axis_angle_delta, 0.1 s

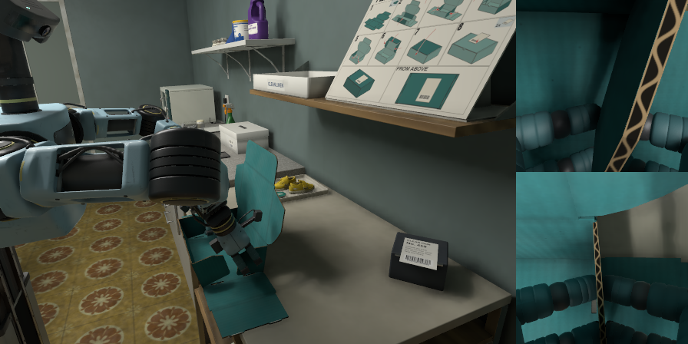R 480 -121 914, 43 -1 -90, 0 -100 1, 0, tips 19 -7 107, 19 5 107, -19 7 106, -19 -5 106. L 436 117 886, -1 0 -100, 0 100 0, 0, tips 18 6 105, 19 -7 106, -19 -7 108, -19 6 107. Base. Camera 257 -784 1403, 33 88 -33, 93 -37 -4

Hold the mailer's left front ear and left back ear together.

right position: 0.0 0.0 -0.6; rotation: 0.07 -1.00 0.00 6.8; thumb: 0.0 1.1 -1.1; index: 0.0 -1.6 -1.7; middle: 0.0 -1.5 -1.2; ring: 0.0 1.4 -0.9
left position: 0.1 0.1 -0.9; rotation: -0.01 -0.99 0.16 0.3; thumb: 0.0 -0.9 -0.6; index: 0.0 1.7 -1.3; middle: 0.0 1.7 -1.7; ring: 0.0 -1.6 -1.6
base: 0.0 0.0 0.0
